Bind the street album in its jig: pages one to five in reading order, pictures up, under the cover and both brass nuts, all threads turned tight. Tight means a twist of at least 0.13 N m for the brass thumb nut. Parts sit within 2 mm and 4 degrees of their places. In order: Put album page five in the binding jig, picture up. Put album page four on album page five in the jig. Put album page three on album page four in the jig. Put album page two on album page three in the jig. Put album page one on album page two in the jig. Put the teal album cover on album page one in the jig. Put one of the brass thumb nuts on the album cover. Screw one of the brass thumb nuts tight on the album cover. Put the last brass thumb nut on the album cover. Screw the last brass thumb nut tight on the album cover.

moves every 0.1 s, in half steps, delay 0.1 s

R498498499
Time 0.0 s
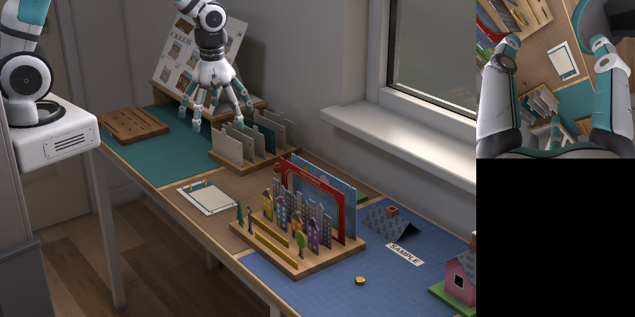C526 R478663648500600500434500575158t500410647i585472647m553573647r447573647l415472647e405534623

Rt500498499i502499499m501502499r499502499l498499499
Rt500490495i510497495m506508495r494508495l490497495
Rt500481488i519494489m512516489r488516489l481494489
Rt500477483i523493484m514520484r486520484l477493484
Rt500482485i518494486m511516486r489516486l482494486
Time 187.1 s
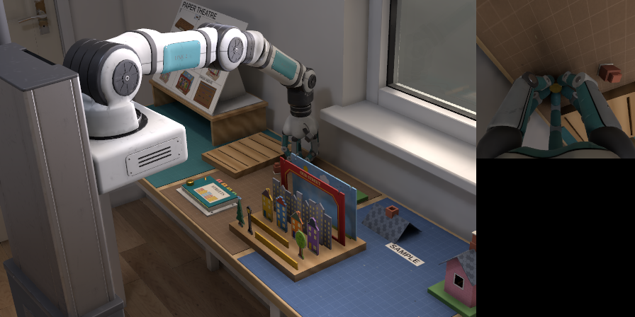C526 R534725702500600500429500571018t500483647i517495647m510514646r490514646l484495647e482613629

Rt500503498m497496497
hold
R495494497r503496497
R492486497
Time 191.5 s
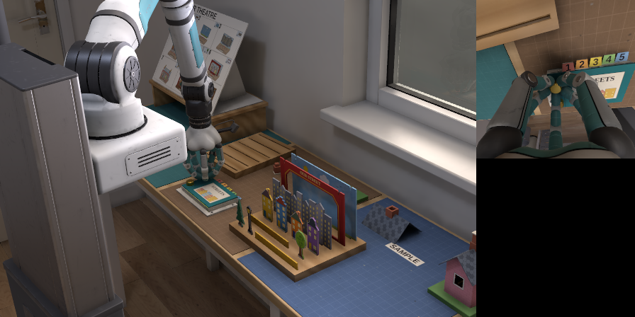C526 R465719676500600500446500416018t500483646i516494646m510514645r491513645l484495646e453563634

R500498496500600500500
R500498496500602500500t500504498i494504497r502495498l507501497
R500498496500602500500
R500498496500602500500
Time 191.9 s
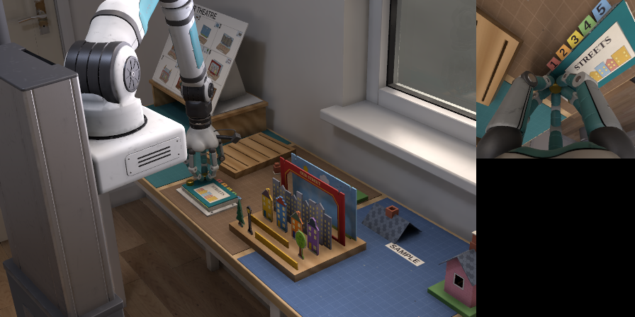C526 R465719676500600500401500484018t500483646i516495646m510514645r490514646l484495646e453563634

R500498496500602500500
R500498496500602500500
R500498496500602500500m497496499r504494497
R500498496500602500500
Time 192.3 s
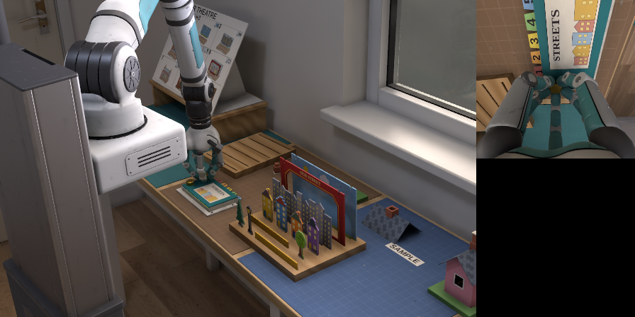C526 R465719676500600500418500558018t500483646i516495646m510514646r490514646l484495646e454563634

R500498496500602500500
R499498494500602500500m497495497
R500498496500602500500
R500498496500602500500
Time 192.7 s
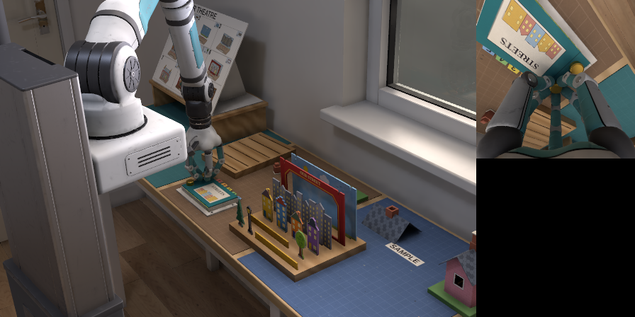C526 R465719676500600500482500598018t500483646i516495646m510514646r490514646l484495646e453563634

R500498496500602500500
R499498497500602500500
R499498497502602501500
R500498496502602501500
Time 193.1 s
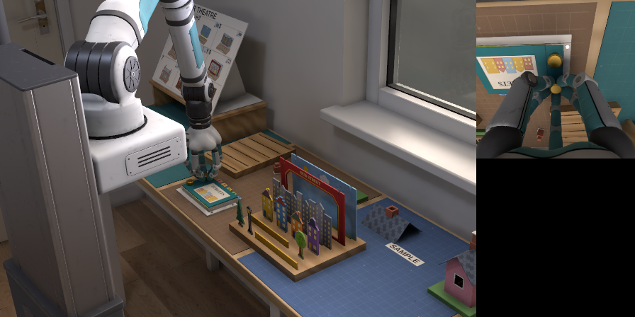C526 R465719676500600500557500582018t500483646i516495646m510514646r491514646l484495646e454563634

R500496496500602500500
R499498497500602500500i493503496
R499498497500602500500
R499496497500604500500
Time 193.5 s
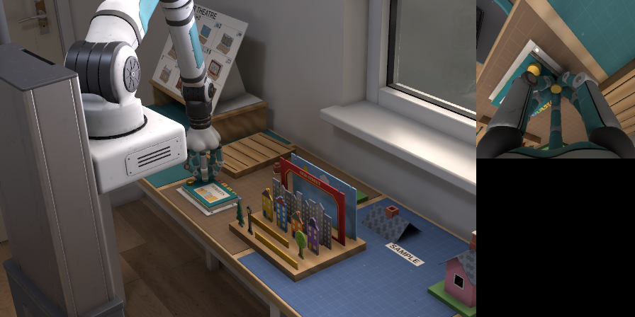C526 R465719676500600500596500528018t500483646i517495646m510514646r491514646l484495646e454563634

R499498497500602500500
R499498497500602500500
R500496496500602500500
R500496496502602501500
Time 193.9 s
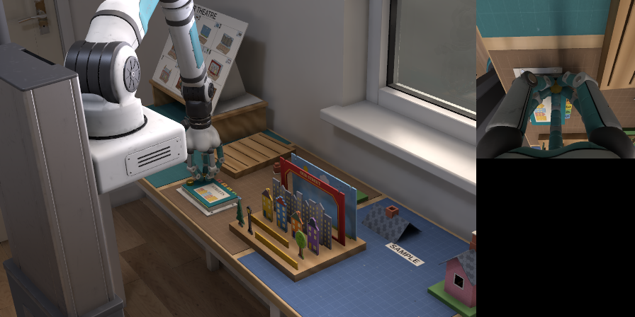C526 R465719676500600500583500444017t500483646i517495646m510514646r491513646l484495646e453563634

R500498496502602501500
R499498497500602500500
R499498497500602500500
R500496496500592500500t500503499i495503497m497498498r502496498l504501498
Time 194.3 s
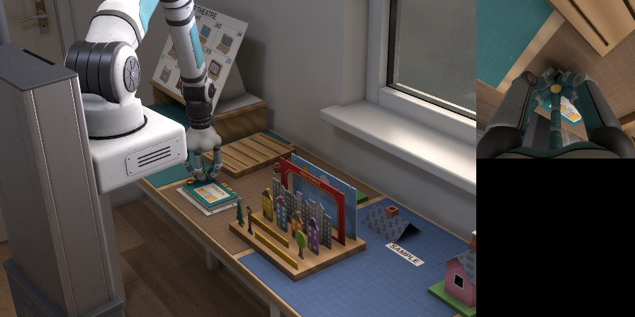C526 R465719676500600500520500402017t500483646i517494646m510514646r491513646l484495646e454563634

R500496496500556500500t500501499i499501499m499499499r500499499l501500499
Rt500499500i501500500m501500500r500501500l500500499
Rm501501500r500501500l500500499
Ri501500500m501501500r500501500l499500500
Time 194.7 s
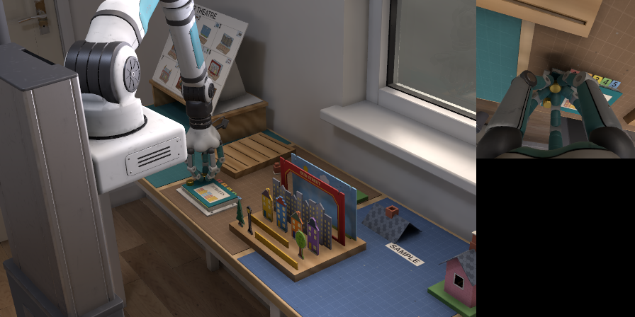C526 R465719675500600500495500400020t500481646i518494646m511514646r490514646l482494646e454563634

Rt500499500i501500500m501502500r499501500
Rt500498499i502499500m501502500r499502500l498500500
Rm501502500
Ri501500500r499501500l499500500
Rt500500501i501500500r498502500l499499500
Rt500497501i503499500m502503501r497504500l496498500
hold
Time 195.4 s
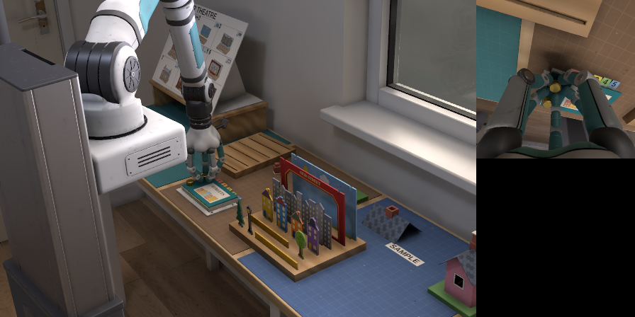C526 R465719675500600500495500400025t500479646i520493646m512517646r488516646l481494646e454563634

Rt500497500i503499500
Rm501502500
R499498497500490500500r499501500
R499498497500452500500m501501500
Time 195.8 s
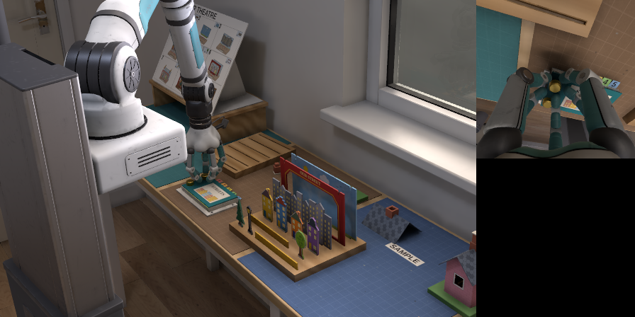C526 R465719675500600500495500400032t500476646i523492646m514519646r486519646l477492646e454563634

R501500498500416500500
R501500498500402500500
R499498497500398500500
R499496497500398500500
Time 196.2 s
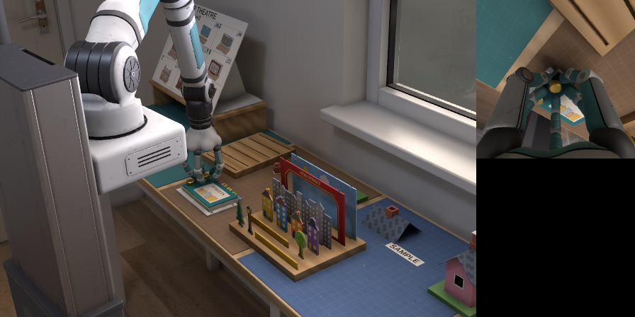C526 R465719675500600500555500417033t500475646i523492646m514520646r486520646l477492646e454564634

R499498497500398500500
R499498497500398500500
R501498498502398501500
R501498498502398501500
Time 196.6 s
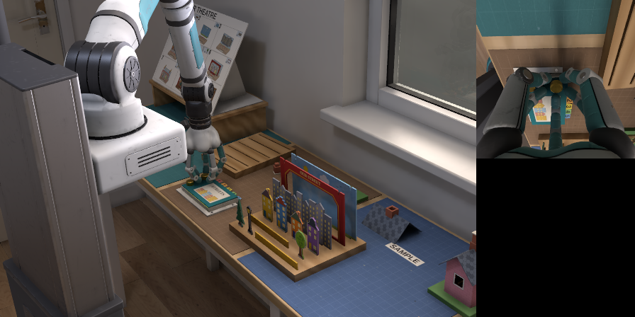C526 R465719675500600499596500470033t500475646i523492646m514520646r486520646l477492646e453563634

R499498497500398500500
R499498497500398500500
R499498497500398500500
R499498497500398500500
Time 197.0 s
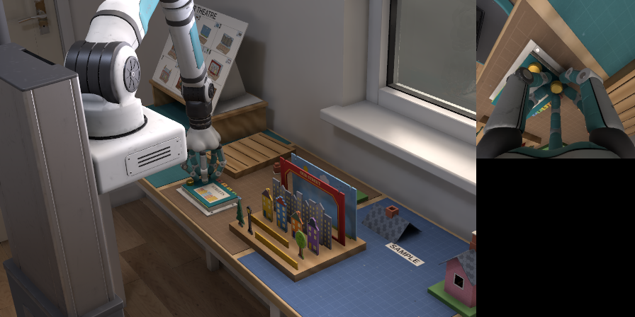C526 R465719675500600500584500555033t500475646i523492646m514520646r486520646l477492646e454563634

R499498497500398500500
R501498498500398500500
R501498498500398500500
R499496497500398500500
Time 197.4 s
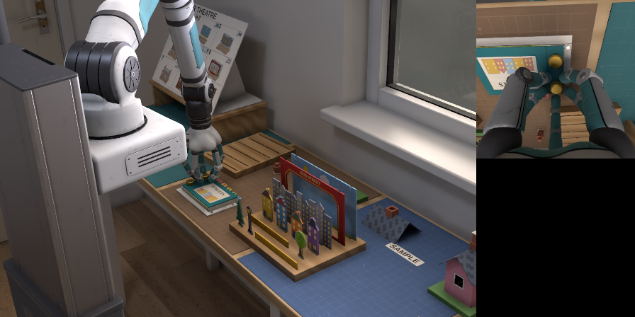C526 R465719675500600500521500598033t500475646i523492646m514520646r486520646l477492646e454564634

R499496497500398500500
R499498497500398500500
R499498497500400500500
R499498497500400500500
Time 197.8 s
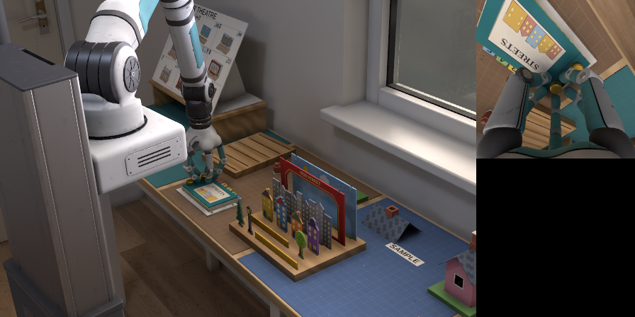C526 R465719675500600500446500584033t500475646i523492646m514520646r486520646l477492646e454563634

R499498497500398500500
R499498497500398500500
R501498498502398501500
R501498498502398501500
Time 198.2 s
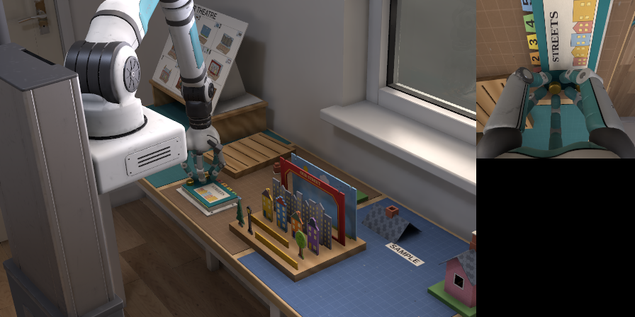C526 R465719675500600500405500532033t500475646i523492646m514520646r486520646l477492646e453563634

R499498497500398500500
R499500497500398500500
R499500497500398500500
R499498497501398498500
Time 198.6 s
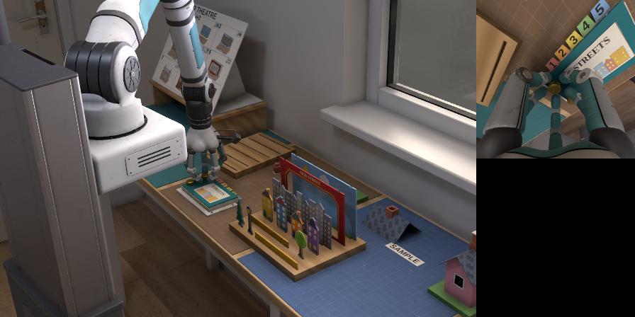C526 R465719675500600500410500456033t500475646i523492646m514520646r486520646l477492646e454564634

R499498497500410500500
R499498497500450500500
R501498498
R501498498502498501500
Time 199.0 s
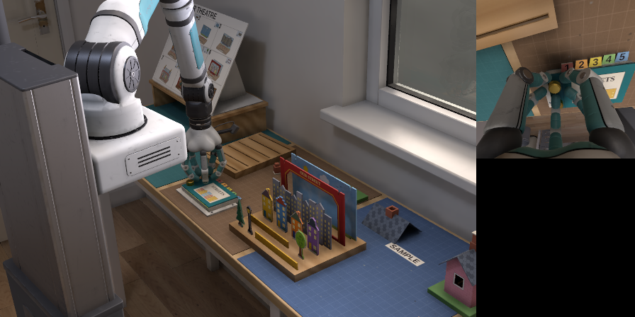C526 R465719675500600500452500412033t500475646i523492646m514520646r486520646l477492646e454564634

hold
R499498497
Rt500502500i499501500m499498500r501499500l501501500
Rt500504500i496502500m497496500r502497500l503501500
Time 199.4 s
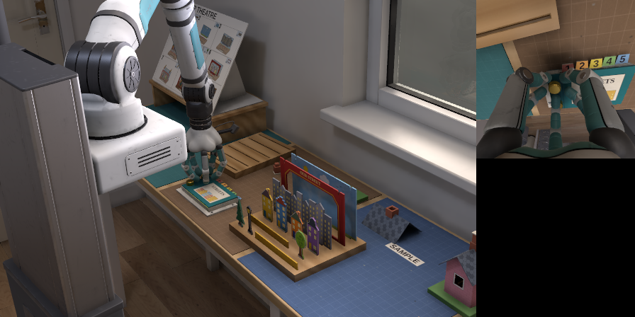C526 R465719675500600500452500412033t500475646i523492646m514520646r486520646l477492646e454564634

Rt500504500
Rt500504500i496501500m497496500r502497500l504501500
Rt500504500i496501500r502497500l504501500
Rr502497500l504501500
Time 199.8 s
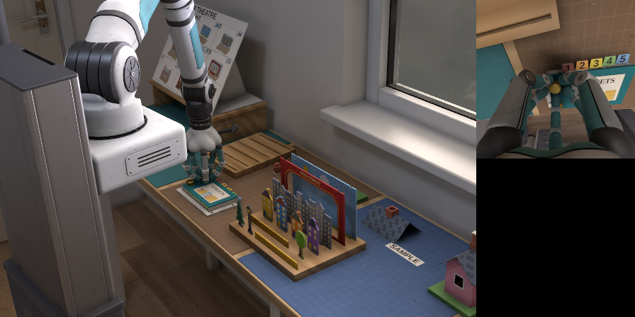C526 R465719675500600500452500412024t500480646i519494646m511516647r488517646l480493646e454564634

Rt500503499i496501498m497496498r502496498l504501498
Rt500506496i491503495m494491494r505492495l509503495
R499498497500514500500t500505497i493502496m495494496r504495496l506502496
R499498497500552500500i495502497m497496497r503497498
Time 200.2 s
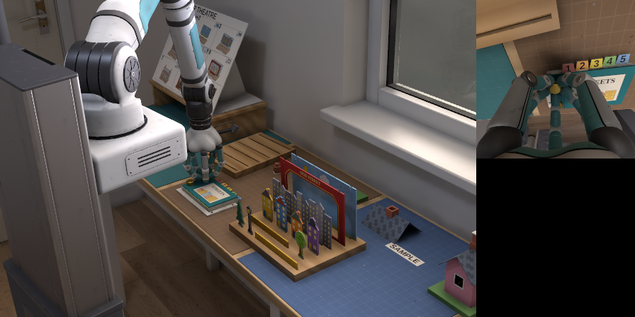C526 R465719675500600500451500413017t500482646i516495645m509513645r490513645l483495645e454564634

R499498497500586500500t500506497i493503496m495494496r504495497l508502496
R499498497500600500500t500507496i491504495m494492495r505493496l510502495
R499498497500602500500t500509495i489504493m493490493r506491494l512503493
R499498497500602500500t500510495i488505493m492489492r507490493l514503492
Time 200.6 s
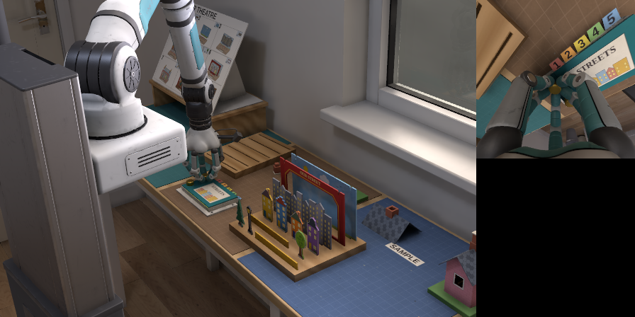C526 R465720676500600500405500469016t500483645i515495645m509513645r491513644l483495645e454564635

R499498497500602500500t500510494i487505492m491488491r507489492l515503491
R499496497500602500500i486505492r508488492
R499496497500602500500t500510494m491487491l515503491
R500496496500602500500t500511494i486505491l516503491
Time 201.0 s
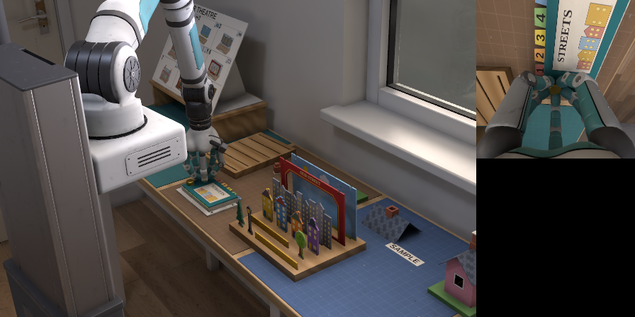C526 R465720676500600500410500544016t500483645i515495645m509513645r491513644l483495645e454564635

R502498497500602500500
R500498496500602500500m491486490r508487491l517503491
R500498496500602500500
R500496496500602500500
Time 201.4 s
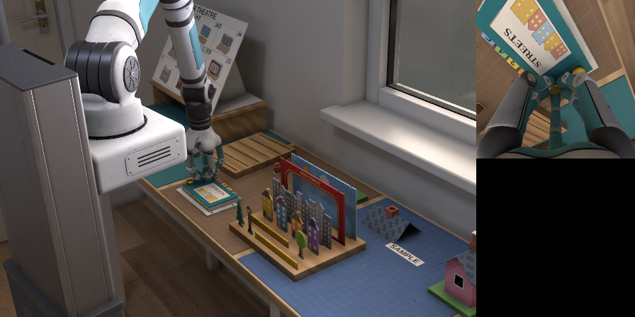C526 R465720676500600500458500591016t500484645i515495644m509513645r490513644l484495645e454564635

R500498496500604500500
R500498496500604500500
R500498496500602500500r508488492l516502491
R500498496500602500500
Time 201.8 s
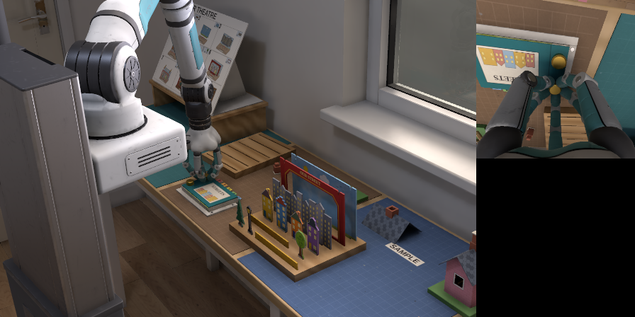C526 R465720676500600500544500590016t500484645i515495644m509513645r491513644l484495645e453564635

R499498494500602500500
R499496494500602500500
R499496494502602501500
R499498494502602501500t500510495i487506492m492486491l515502491
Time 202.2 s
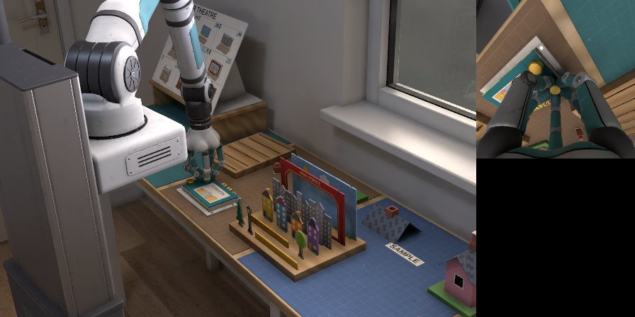C526 R465720676500600500591500542016t500484645i515495644m509513645r491513644l484495645e453564635

R499498494500602500500
R499498494499602502500
R499498494500602500500
R499498494500602500500i487505492m492487491r506488492l514501492
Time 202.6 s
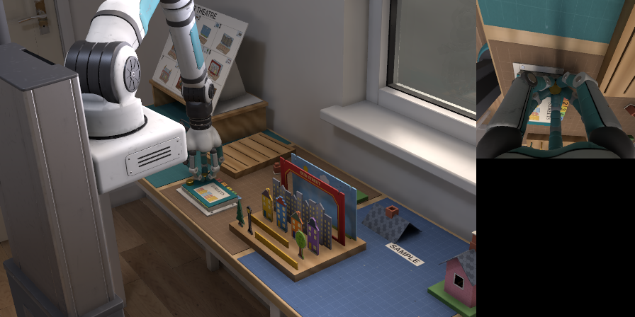C526 R465720676500600500591500458016t500483645i515495645m509512645r491513644l484495645e454564635

R498498496500602500500
R498498496500602500500r506489493
R498498496500602500500
R499498497500602500500
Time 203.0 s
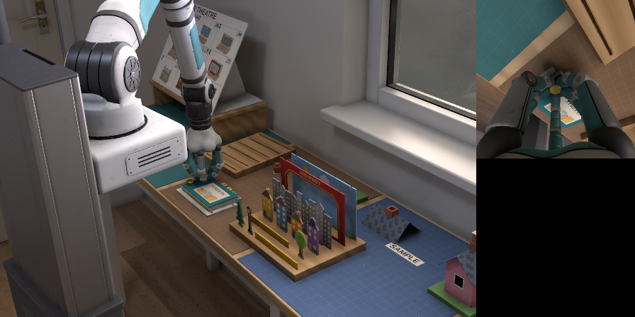C526 R465720676500600500535500406016t500483645i515495645m509512645r491512644l484494645e454564635

R499496497500586500500t500506497i492503496m495493495r504494496l508501496
R499496497500548500500t500501499i499501499m499499499r501499499l502500499
R499494497t500499500i501500500m500501500r500501500l499500500
hold
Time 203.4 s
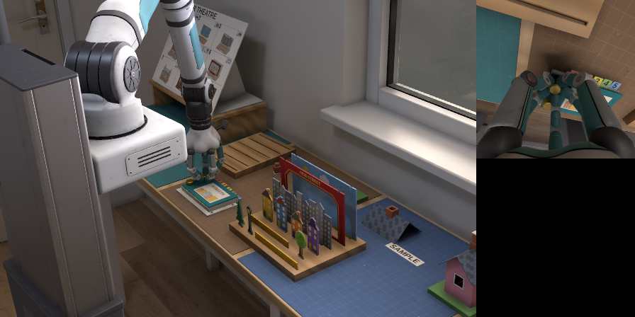C526 R465719675500600500495500400019t500482646i517494645m510513645r490514644l483494645e454564635

Rm500501500r499500500
Rt500499500i501500500m501501500r499500500l500500499
R499498497t500497500i503499500m503503500r498502500l497499500
Rt500497499i503499499
hold
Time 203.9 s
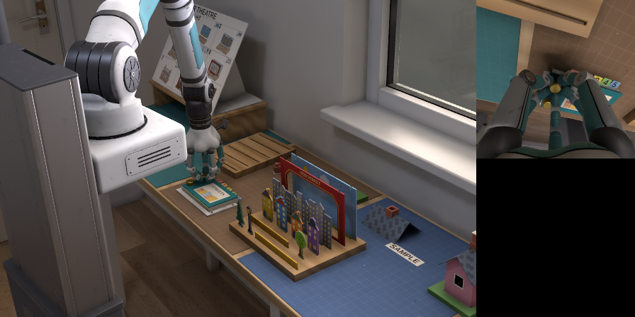C526 R465719675500600500495500400023t500479646i519494645m512515645r489515644l481494645e454564634

Rt500498500i502499501m502503501r498503501l498499501
R499498497500484500500t500498501i503499502r498503502l498499501
R499498497500444500500t500498501m501502501r498503502l498499501
R499498497502412501500m501502501l498500501
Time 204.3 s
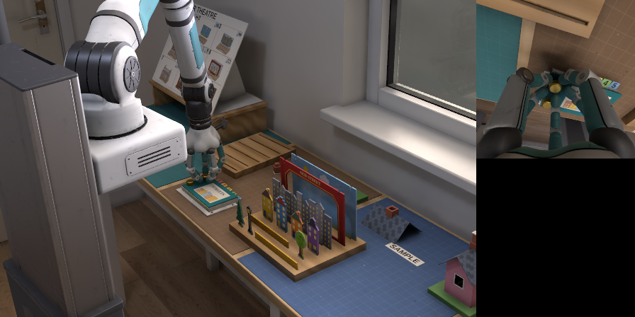C526 R465719675500600499506499400029t500477646i522493646m514518646r487518646l479493646e453564635

R501498498502400501500i501500500r499502500
R501496498500398500500
R499496497500398500500
R499498497500398500500
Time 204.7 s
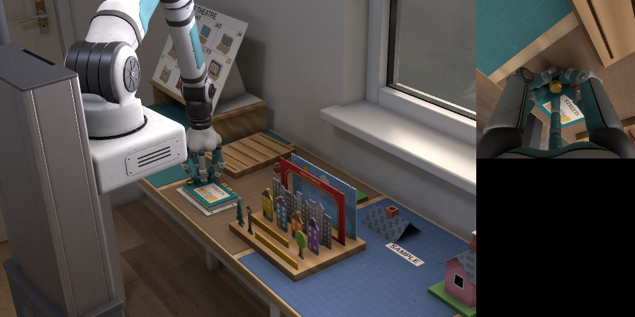C526 R465719675500600500573500432032t500476646i523493646m514520647r486520646l477493647e454563634

R499498497500398500500
R499498497500398500500
R499498497500398500500
R501498498500398500500
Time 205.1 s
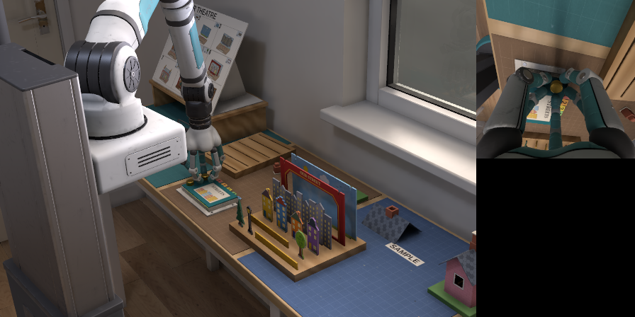C526 R465719675500600500600500493033t500476646i523492646m514520647r486520646l477493647e453564634

R501498498500398500500
R499498497500398500500
R499498497500398500500
R499498497500398500500
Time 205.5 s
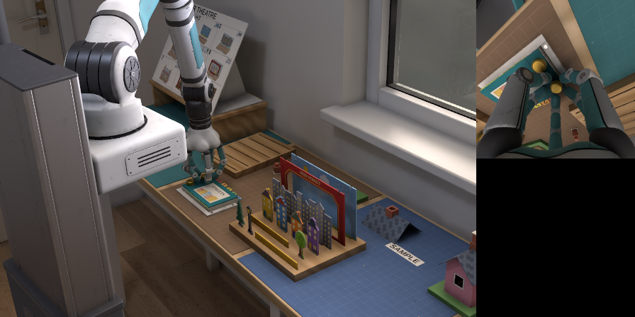C526 R465719675500600500576500565033t500476646i523493646m514520647r486520646l477493647e453564634

R501498498500398500500
R499498497500398500500
R499498497500398500500
R499498497500398500500
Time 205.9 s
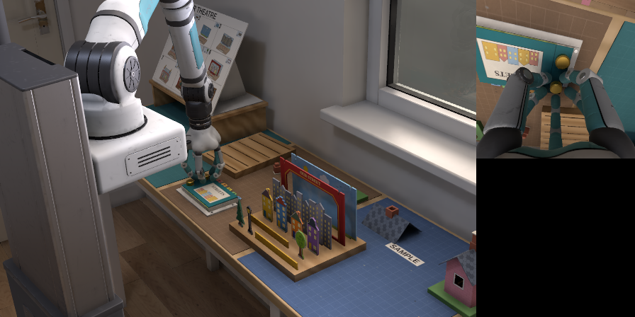C526 R465719675500600500498500600033t500476646i523493646m514520647r486520646l477493647e453564634

R501498498500398500500
R501498498500398500500
R499498497500398500500
R499498497500398500500
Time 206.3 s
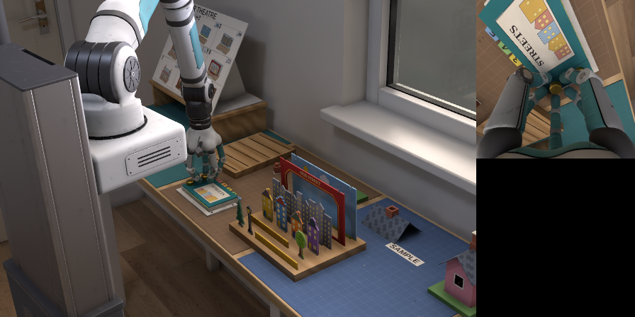C526 R465719676500600500428500570033t500476646i523493646m514520647r486520646l477493647e454564634

R499496497500398500500
R499496497500398500500
R499498497500398500500
R499500497500398500500
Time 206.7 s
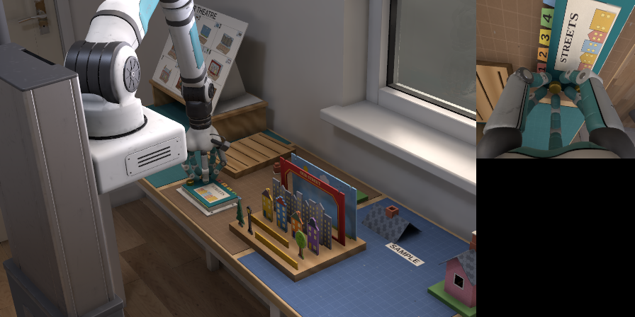C526 R465719675500600500400500499033t500476646i523493646m514520647r486520646l477493647e454564634

R499500497500398500500
R499500497500398500500
R499498497500398500500
R501498498502418501500
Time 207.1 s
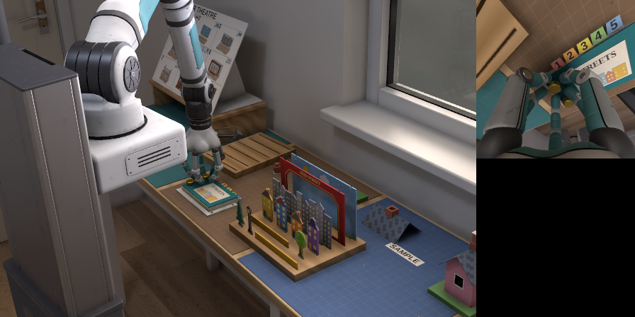C526 R465720675500600499430500429033t500476646i523493646m514520647r486520646l477493647e453564635

R501498498502458501500
hold
Rr500500501
hold
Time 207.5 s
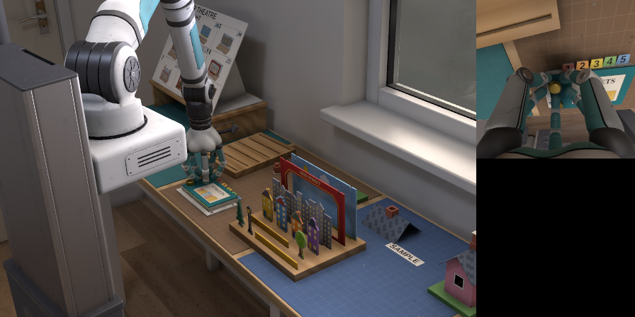C526 R465719675500600500452500412033t500476646i523493646m514520647r486520646l477493647e454564634

Rt500502500i498501500m498497500r501499500l503501500
Rt500504500i496501500m497496500r503496500l505501500
Ri496501500m497495500
Rt500504500i496501500m497496500r503496500l504501500
Rt500501500i497501499m498497499r502498499l503501499
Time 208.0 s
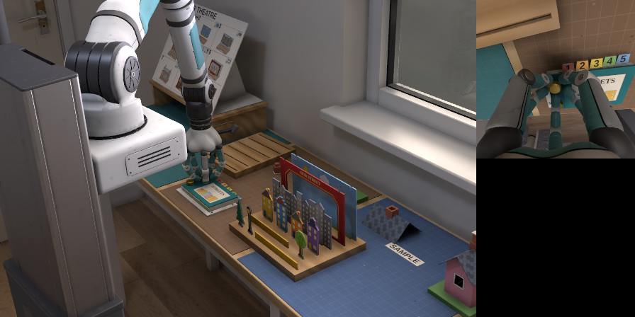C526 R465719675500600500452500412026t500479646i520493646m512517647r488517647l481494647e454564634

Rt500507497i489504495m493491494r507491494l511504494
Rt500509496i488504494m492489493r507490494l513504493
Rt500506497i492503496m495492495r505493496l510503495
R499496497500520500500t500506497i491503495m494492495r505493496l511503494
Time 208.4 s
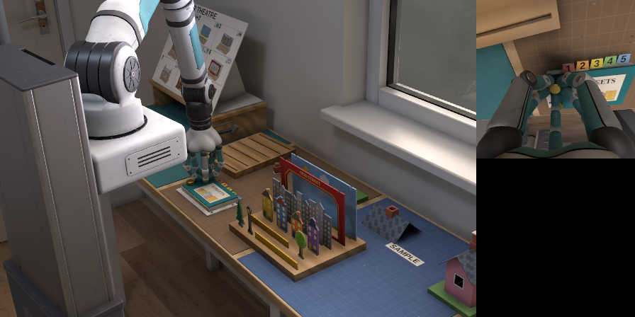C526 R465720675500600500452500412017t500482646i516495645m509513645r491513645l484495646e454564635

R499498497500560500500i492503495
R499498497500590500500m495493495
R499498497500600500500m494492495
R499498497500602500500t500508496i490504494m493490493r506491494l514503493
